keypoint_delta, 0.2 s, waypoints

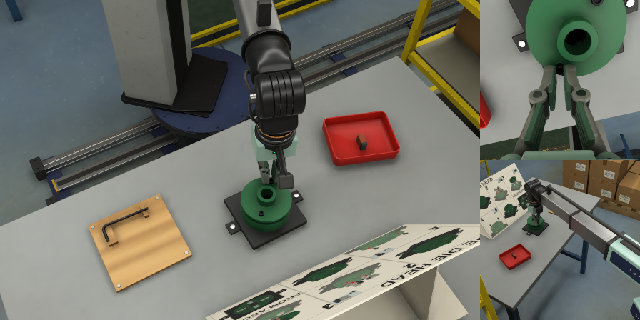R 64 868 559, 0 100 0, -98 0 -19, 8. Base. Camera 944, 1 83 56, 100 -1 0

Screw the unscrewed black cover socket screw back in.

R505501498490500486510500516 B500500500
